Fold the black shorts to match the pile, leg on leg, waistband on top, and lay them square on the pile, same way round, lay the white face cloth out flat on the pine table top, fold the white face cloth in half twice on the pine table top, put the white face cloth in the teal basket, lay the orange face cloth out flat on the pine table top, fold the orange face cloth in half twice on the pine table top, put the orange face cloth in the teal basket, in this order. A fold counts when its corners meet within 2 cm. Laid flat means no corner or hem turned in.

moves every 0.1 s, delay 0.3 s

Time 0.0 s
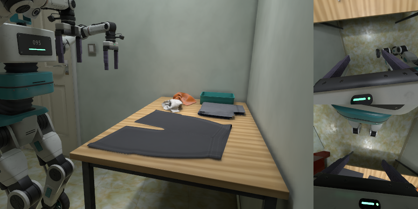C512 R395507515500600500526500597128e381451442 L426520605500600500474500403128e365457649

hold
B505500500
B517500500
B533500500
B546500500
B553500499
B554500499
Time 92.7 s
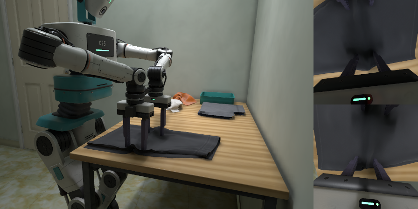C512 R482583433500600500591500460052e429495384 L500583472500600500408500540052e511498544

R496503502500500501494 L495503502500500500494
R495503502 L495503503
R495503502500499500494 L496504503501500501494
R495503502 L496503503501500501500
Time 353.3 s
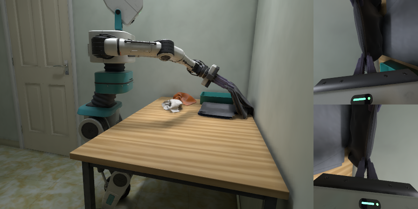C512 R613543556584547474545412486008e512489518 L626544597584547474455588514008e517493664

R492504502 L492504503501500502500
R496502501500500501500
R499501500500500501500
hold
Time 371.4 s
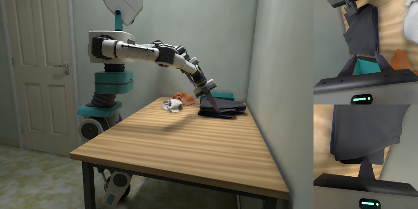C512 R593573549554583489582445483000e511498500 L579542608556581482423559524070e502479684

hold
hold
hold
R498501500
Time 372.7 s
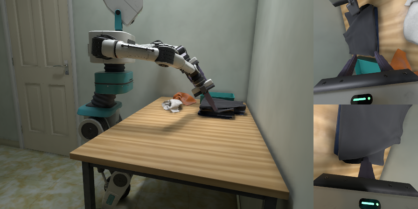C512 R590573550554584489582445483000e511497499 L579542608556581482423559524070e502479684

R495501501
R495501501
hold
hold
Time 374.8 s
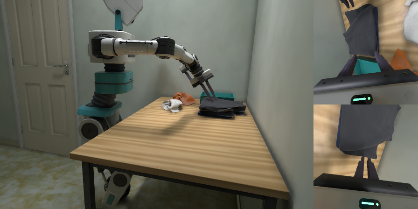C512 R587558547554584489582445483012e510488492 L579542608556581482423559524070e502478684

R500497499
hold
hold
hold
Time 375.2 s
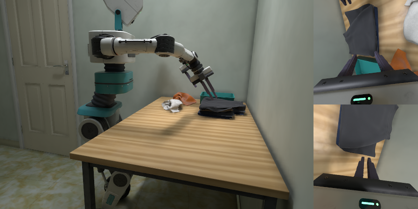C512 R586555545554584489582445483012e510486491 L579542608556581482423559524070e502478684

R503501500
R507501499500500499503
R511501498500499499500
R514501497500499498500
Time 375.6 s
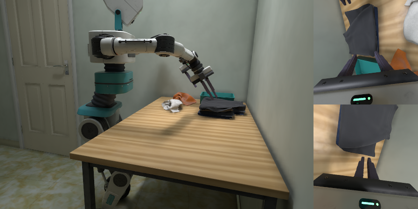C512 R586555545554584489582445483012e510486491 L579542608556581482423559524070e502478684

R518502497500498497495
R521503497499498497493
R522504497499498496500
R521506497500498496500
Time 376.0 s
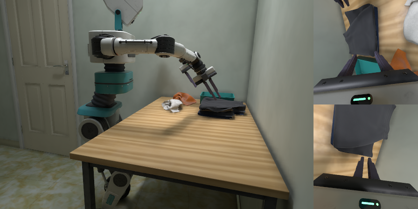C512 R592555545555583490581444484015e510487492 L579542608556581482423559524070e502478684

R520508496500498496500
R519509496499498495494
R517512497499497494500
R515515498499497494500
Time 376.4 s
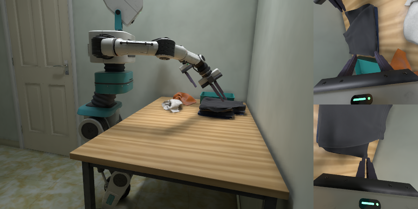C512 R601557543560580491579440487006e510489495 L579542608556581482423559524070e502478684

R511517498500498496500
R506519498
R504518499
R502516500
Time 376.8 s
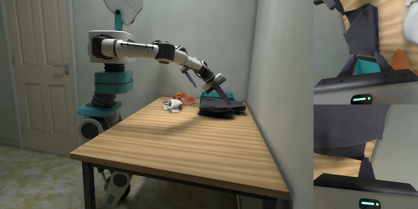C512 R608563542566575492574434491000e511494497 L579542608556581482423559524070e502478684

R501512500
R500509500
hold
hold
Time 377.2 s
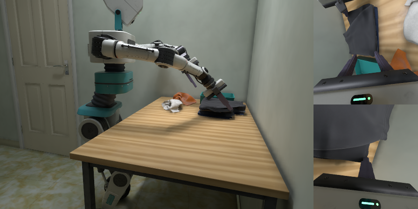C512 R610571541567574492574433491000e510499499 L579542608556581482423559524070e502478684

hold
R500501500
R500502500
R500503500
R500504500
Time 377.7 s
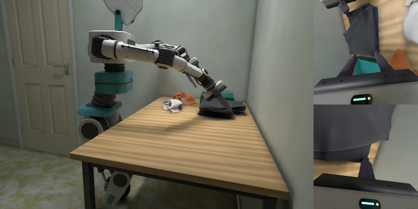C512 R610572541567574492574433491000e510500499 L579542608556581482423559524070e502478684

R500505500
R500505500
R500507500
R500508500
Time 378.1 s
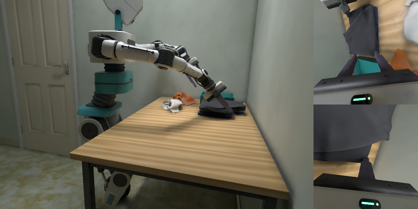C512 R610573541567574492573433491000e510500500 L579542608556581482423559524070e502478684

R500501500
hold
hold
hold
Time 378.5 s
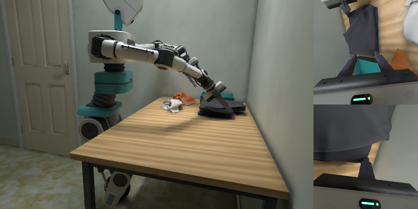C512 R610573541567574492573432491000e510501500 L579542608556581482423559524070e502478684

hold
hold
R499496499
R499490499
R498482498
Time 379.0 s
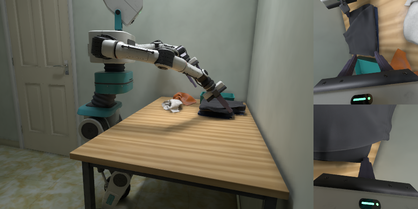C512 R610573541567574492574433491000e510501500 L579542608556581482423559524070e502478684

R495475497500500501510
R488471494500500502500
R483469491500500503516
R478472489
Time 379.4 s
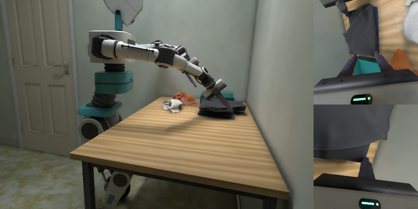C512 R609569541567574492574433491000e510498498 L579542608556581482423559524070e502478684

R474475487500500502521
R472478486500500503500
R471480485500500503506
R470483484500500503500
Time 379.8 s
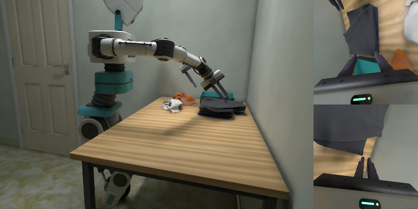C512 R602556537565576493575435491016e509490488 L579542608556581482423559524070e502478684

R468485483501500504505
R468487482501500504500
R468487482500500504505
R468489482500500505500
